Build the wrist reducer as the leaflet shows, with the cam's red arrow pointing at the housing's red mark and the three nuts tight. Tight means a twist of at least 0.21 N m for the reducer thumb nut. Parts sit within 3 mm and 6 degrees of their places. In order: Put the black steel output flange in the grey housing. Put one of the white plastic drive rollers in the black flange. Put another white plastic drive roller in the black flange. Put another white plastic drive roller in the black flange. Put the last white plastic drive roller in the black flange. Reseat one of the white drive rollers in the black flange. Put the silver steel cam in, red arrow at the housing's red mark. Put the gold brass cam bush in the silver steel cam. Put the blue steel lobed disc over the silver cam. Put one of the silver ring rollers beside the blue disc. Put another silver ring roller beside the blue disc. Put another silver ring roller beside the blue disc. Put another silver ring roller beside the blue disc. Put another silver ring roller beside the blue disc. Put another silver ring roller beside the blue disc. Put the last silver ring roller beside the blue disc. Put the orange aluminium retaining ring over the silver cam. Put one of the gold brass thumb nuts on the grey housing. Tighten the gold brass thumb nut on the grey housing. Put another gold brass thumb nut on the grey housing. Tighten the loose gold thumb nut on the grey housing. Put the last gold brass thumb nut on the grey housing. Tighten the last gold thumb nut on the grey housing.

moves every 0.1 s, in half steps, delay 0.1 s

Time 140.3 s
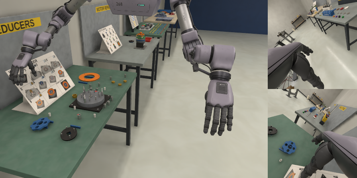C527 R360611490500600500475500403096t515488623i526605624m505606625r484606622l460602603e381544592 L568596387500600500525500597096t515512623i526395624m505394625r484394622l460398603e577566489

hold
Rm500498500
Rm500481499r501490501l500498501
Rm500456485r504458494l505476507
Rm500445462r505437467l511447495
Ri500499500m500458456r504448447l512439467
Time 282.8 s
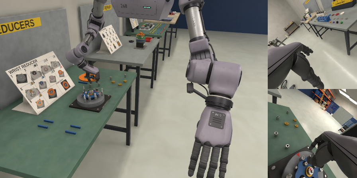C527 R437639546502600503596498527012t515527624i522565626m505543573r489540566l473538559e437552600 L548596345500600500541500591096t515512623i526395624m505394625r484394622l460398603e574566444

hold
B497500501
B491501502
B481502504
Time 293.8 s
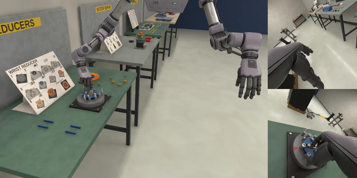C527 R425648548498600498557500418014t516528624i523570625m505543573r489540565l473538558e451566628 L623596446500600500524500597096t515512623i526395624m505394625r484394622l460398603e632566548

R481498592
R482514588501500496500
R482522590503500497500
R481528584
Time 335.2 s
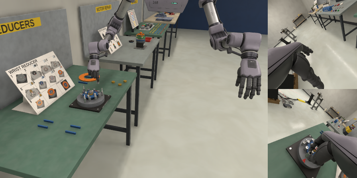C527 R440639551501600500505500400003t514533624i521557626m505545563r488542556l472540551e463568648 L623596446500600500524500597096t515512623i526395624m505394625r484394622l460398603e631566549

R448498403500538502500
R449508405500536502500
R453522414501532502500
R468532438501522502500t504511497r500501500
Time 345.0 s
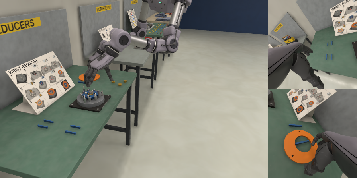C527 R420659645500600500409500458036t515511616i524579613m505544574r489540566l473538559e515581671 L463596460500600500592500540096t515512623i526395624m505394625r484394622l460398603e549566515

R514532487500498500500t500504493
R503516497t500500501i500498499
Rt501504500i500496499m500500498r500500498l500500499
R500500500t500501498i500501500m500500501r500500501l500500501
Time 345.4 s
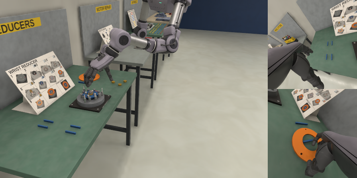C527 R422663644500600500410500457032t515514612i524577611m505544574r489540566l473538559e515581668 L463596460500600500592500540096t515512623i526395624m505394625r484394622l460398603e549566515

Rt500503498i500498499m500499500r500500499l500499500
R500502500t500499497i500502500m500500501r500500501l500500501
R500516502
R498530501
R498530501t500500499
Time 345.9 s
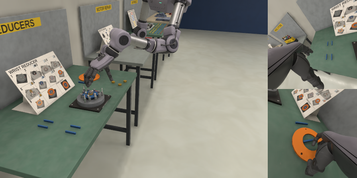C527 R421665644500600500410500457030t516515609i524577610m505543574r489540566l473538560e514581668 L463596460500600500592500540096t515512623i526395624m505394625r484394622l460398603e549566515

R498524501
R500522500
R500518500
R500510500
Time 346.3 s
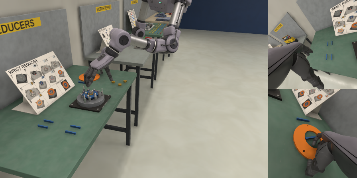C527 R421671644500600500410500457030t516515608i524577610m505544574r489540566l473538560e510580666 L463596460500600500592500540096t515512623i526395624m505394625r484394622l460398603e549566515

hold
R502502500
hold
Rt500502500i500498500
Rt500505500i500495500
hold
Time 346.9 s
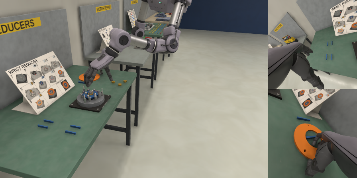C527 R421672644500600500410500457029t516516608i524577610m505544574r489540566l473538560e509580666 L463596460500600500592500540096t515512623i526395624m505394625r484394622l460398603e549566515

Rt500505500i500495500
Rt500499500i500495500
Rt500499500i500500501
Rt500506499i499495498m500500499r500500499l500500499
Rt501514497i499490496m500500497r500500497l500500497
Rt502518495i499485493
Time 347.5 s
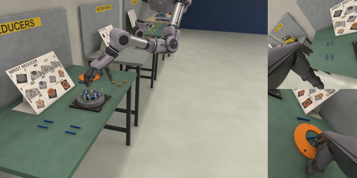C527 R421672644500600500410500457024t515518608i523571610m505544574r489540566l473538560e509580666 L463596460500600500592500540096t515512623i526395624m505394625r484394622l460398603e549566515

R500498500m500500497r500500497
R498494500503500497500t502518495i499484493m500500497r500500497l500500498
R498490500505500495500m500500497l500500498
R497486497506500493500m500500497r500500497l500500498
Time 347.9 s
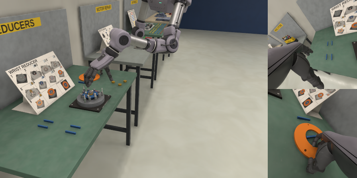C527 R421672644502600501410502457021t515521609i523571609m505544570r489540561l473538556e509580665 L463596460500600500592500540096t515512623i526395624m505394625r484394622l460398603e549566515

R497484497504500491500m500500497r500501497l500500498
R497484497504500491500
R496484499506498491500m500500497r500501498l500501498
R497484497506498491500
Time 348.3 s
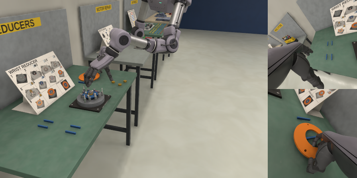C527 R421669644508599505410510458021t514521609i523571609m505544566r488541558l473538554e508580664 L463596460500600500592500540096t515512623i526395624m505394625r484394622l460398603e549566515

R497486497504500493500m500500497r500501498l500501498
R499490498503500497500
hold
R500498500m500501499r500501499l500501499
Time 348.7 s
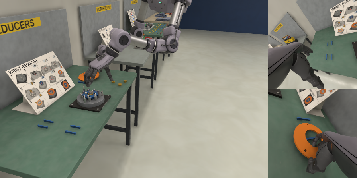C527 R421666644512599509411515458021t514522609i523571609m505544563r488542556l473539552e507580664 L463596460500600500592500540096t515512623i526395624m505394625r484394622l460398603e549566515

hold
hold
R495500503
R490500506
R484498508499500498500
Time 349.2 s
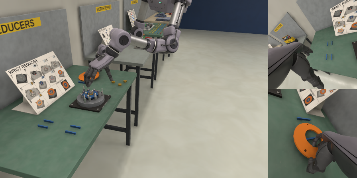C527 R421666644513599509411515458022t514522609i523571609m505545562r488543555l472540551e507580664 L463596460500600500592500540096t515512623i526395624m505394625r484394622l460398603e549566515

R477498511495500497500
R474500512492500498500
R476502515492502500500
R483504510489502501500
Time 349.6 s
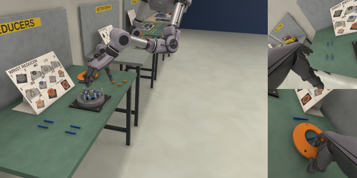C527 R417667646514599506411515457021t513522609i523571609m505545562r488543555l472540551e502579665 L463596460500600500592500540096t515512623i526395624m505394625r484394622l460398603e549566515

R489508510488502505500
R495508505490502508500
R500508502494500509500t505516495
R501506502496500507500
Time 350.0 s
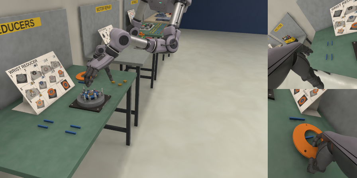C527 R414669647511599497410508457021t514522608i523571610m505545562r488543555l472540551e499578668 L463596460500600500592500540096t515512623i526395624m505394625r484394622l460398603e549566515

R502504500
R500502500498500501500
R500502500
hold
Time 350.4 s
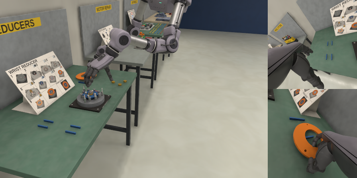C527 R414669647508600496410505456022t515522609i523571609m505545562r488543555l472540551e500578668 L463596460500600500592500540096t515512623i526395624m505394625r484394622l460398603e549566515

hold
Rt503513496i499487495
Rt501504499i499495499
Rt500499500i500500501
Ri500501500
Rt500499500
Ri500501499
Rt500497500i500503499
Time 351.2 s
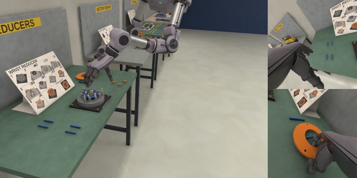C527 R414669647508600495410505457024t514520609i523573610m505545562r488543555l472540551e499578668 L463596460500600500592500540096t515512623i526395624m505394625r484394622l460398603e549566515

Rt501495500i501505500m500499503r500499503l500499502
Rt501496500m500499506r500498506l500498505
Rm500500507r500498508l501498506
R500496500i500500501m500500506r500498506l500499505
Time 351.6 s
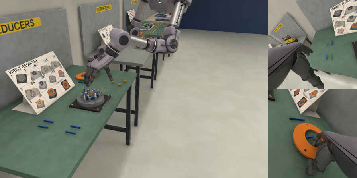C527 R414670647508600495410505457030t515515609i524578610m505544565r488542558l473539553e500578668 L463596460500600500592500540096t515512623i526395624m505394625r484394622l460398603e549566515

R500478500i500499500m500500506r500499504l500500504
R500456500r500500503
R500438500m500500503r500500502
R500432500
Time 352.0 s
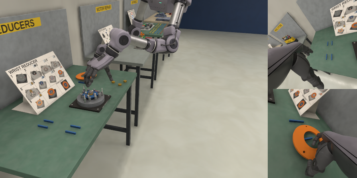C527 R414665647508600495410505457031t515515609i524577610m505544573r489540565l473538559e503579670 L463596460500600500592500540096t515512623i526395624m505394625r484394622l460398603e549566515

R500444500500500500500
R500464500
R500484500
R500494500
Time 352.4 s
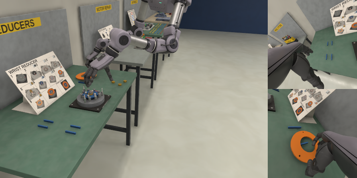C527 R414652647508600496410505457031t515515609i524577610m505544574r489540566l473538559e508579675 L463596460500600500592500540096t515512623i526395624m505394625r484394622l460398603e549566515

hold
hold
hold
Rt500499503i500503505m500500504
Rt500492511i501512513m500505523
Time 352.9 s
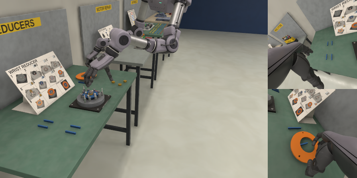C527 R414652647508600495410505457031t515515609i524577610m505544574r489540566l473538559e508579675 L463596460500600500592500540096t515512623i526395624m505394625r484394622l460398603e549566515

Rt500482515i502522515m500528544
Rt500476510i502520509m500552544
Ri501515502m500552527
Rm500537508
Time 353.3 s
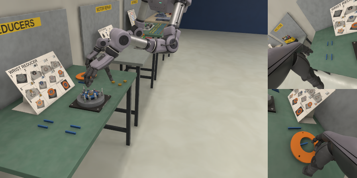C527 R414652647508600495410505457089t515492623i526603625m505589625r489540566l473538559e508579675 L463596460500600500592500540096t515512623i526395624m505394625r484394622l460398603e549566515

Rt500496499m500518500
Rt500498500
hold
Rt500508502i500498501m500498500
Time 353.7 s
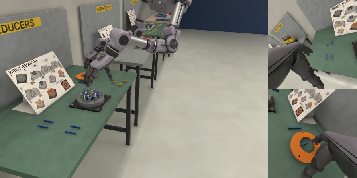C527 R414652647508600495410505457096t515487623i526604625m505606625r489540566l473538559e508579675 L463596460500600500592500540096t515512623i526395624m505394625r484394622l460398603e549566515

R501506496500496498500t500512502i499494501m500494500
R500512494500490498500t500514501i499491500m500491500
R500522492501486496500t500511500i499490500m500489500
R502530492501486496500t500509499i499491499m500489500
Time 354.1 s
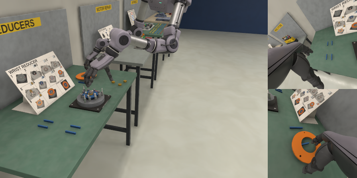C527 R414655646510599497413507451079t515502625i525594626m505597625r489540566l473538559e505579673 L463596460500600500592500540096t515512623i526395624m505394625r484394622l460398603e549566515

R502528492501490496500t500505500i499490500m500489500
R501518496500494498500t500505500i500495500m500489500
R500510498t500504500i500495500m500495500
R500502500i500496500m500495500
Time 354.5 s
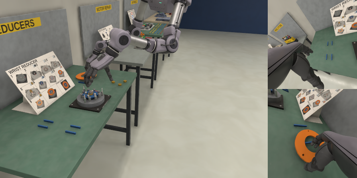C527 R415659645512599498416509447062t515508624i524586625m505585625r489540566l473538559e502578672 L463596460500600500592500540096t515512623i526395624m505394625r484394622l460398603e549566515

Rt500507500i500496500r500500499
Rt500501500i500499500m500498500r500500501
R500504500t500505500i500497500m500497500r500500499
R498518500502498499500t500498500i500499500m500501500r500500501
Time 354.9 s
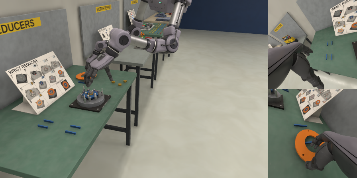C527 R415660645512599498416509447054t515513624i524582625m505582625r489540566l473538559e502578671 L463596460500600500592500540096t515512623i526395624m505394625r484394622l460398603e549566515

R498530501i500500499m500501500
R498532500i500501500m500501500
R500528500
R500516500
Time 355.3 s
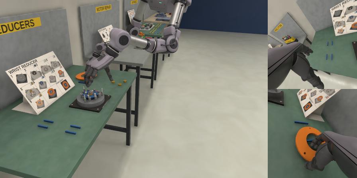C527 R414666646513599499417510446056t515512624i524582625m505582625r489540567l473538559e498577669 L463596460500600500592500540096t515512623i526395624m505394625r484394622l460398603e549566515

hold
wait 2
Rt500502500i500498500m500498500
Rt500505500i500495500m500495500
Rt500505500m500495500
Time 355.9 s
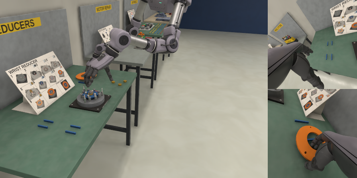C527 R414667646512599499416510446054t515512624i524581625m505581625r489540567l473538559e498577668 L463596460500600500592500540096t515512623i526395624m505394625r484394622l460398603e549566515

Rt500505500i500495500m500495500
Rt500504500i500495500m500495500
Rt500504500i500495500m500495500
Rt500504500i500495500m500495500
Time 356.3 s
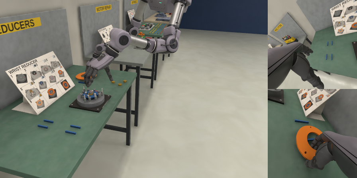C527 R414667646512599499416510446041t515518625i523574625m505574625r489540567l473538559e498577668 L463596460500600500592500540096t515512623i526395624m505394625r484394622l460398603e549566515

R500500500t500499500i500495500m500495500
Rt500501500i500499500m500499500
Rt501517497i499493499m500493498r500500498l500500499
Rt503532491i499487496m500487495r500500497l500500497
Rt504540485i498481494m500482492
R500494500r500500497
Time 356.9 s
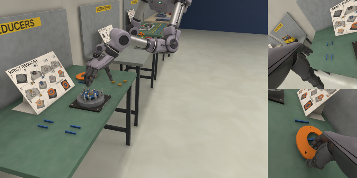C527 R415667646512599499416510446036t515521624i523571625m505571625r489540564l473538557e498577668 L463596460500600500592500540096t515512623i526395624m505394625r484394622l460398603e549566515

R498472500t504539485i498479494m500480492r500500497l500500498
R498444500l500500498
R496416499t504537486r500500497l500500498
R498394500l500501498
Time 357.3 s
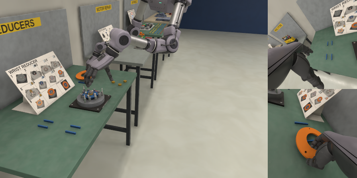C527 R415658646513599499416510446035t514522624i523572626m505572626r489540561l473538555e503578672 L463596460500600500592500540096t515512623i526395624m505394625r484394622l460398603e549566515

R498390500t505537486m500478491r500501497l500501498
R498390500
R498398500r500501498l500501498
R498412500
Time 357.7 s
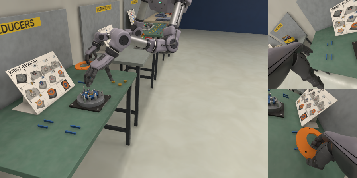C527 R415638646512599499416510446035t514522624i523572626m505572626r488541558l473539553e506579677 L463596460500600500592500540096t515512623i526395624m505394625r484394622l460398603e549566515

R498434500r500501498
R498458500
R498480500
hold
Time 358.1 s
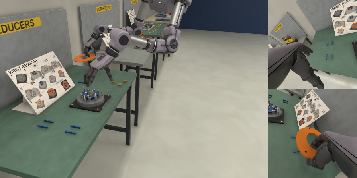C527 R415623645513599499416510446035t514522624i523572626m505572626r488542556l472540551e505578681 L463596460500600500592500540096t515512623i526395624m505394625r484394622l460398603e549566515

hold
R498498500500498502500
hold
B502503504
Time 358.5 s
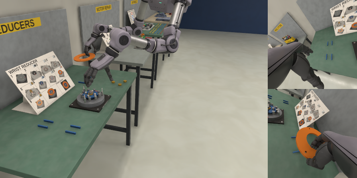C527 R414623645513599499417510445035t514522624i523572626m505572626r488542556l472540551e505578681 L463596460500600500592500540096t515512623i526395624m505394625r484394622l460398603e549566515

B507509514
B513518528
B518528542
B523537553
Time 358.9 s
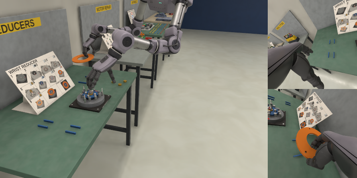C527 R411623631513599500420510441035t514522624i523572626m505572626r488542556l472540551e499578669 L471597448500600500589500545096t515512623i526395624m505394625r484394622l460398603e555566507

B527543563
B530547570
B531550573
B531551574
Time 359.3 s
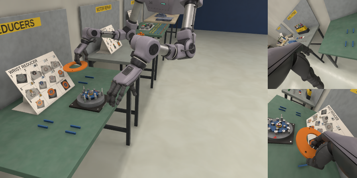C527 R409623588513599502431510428035t514522624i523572626m505572626r488542556l472540551e489578643 L497596417500600500581500559096t515512623i526395624m505394625r484394622l460398603e569566491

B530549571
B528545567
B525539558
B521532549
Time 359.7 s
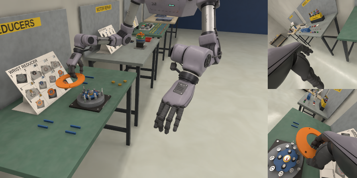C527 R417623525512599505450510414035t514522624i523572626m505572626r488542556l472540551e482578594 L544596381500600500564500577096t515512623i526395624m505394625r484394622l460398603e599566468

Rt506537486i498477493r500501500l500501499 B516524537
B510515522
B504506509
hold
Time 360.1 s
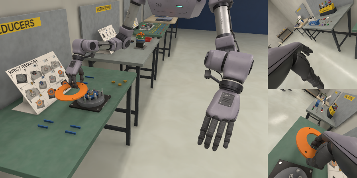C527 R425623502511599506459511409035t515522624i523572626m505572626r488543556l472540551e483578580 L565596370500600500557500582096t515512623i526395624m505394625r484394622l460398603e608566463

hold
hold
hold
R500498500498500501500
